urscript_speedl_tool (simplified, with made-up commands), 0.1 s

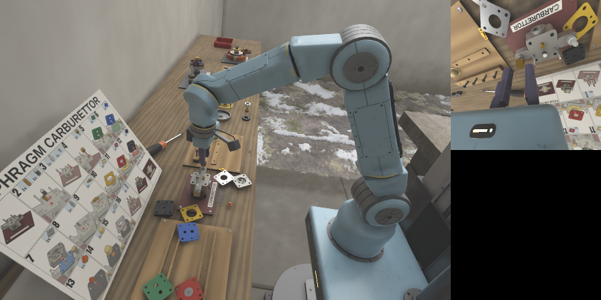R -25 470 575, 1 100 0, -29 0 -96, 23. Camera 579, 5 60 80, 100 -8 0

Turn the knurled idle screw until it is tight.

speedl(in_tool([0.021, -0.004, 0.004, 0.00, 0.01, -2.08]), a=5)
rq_move(175)
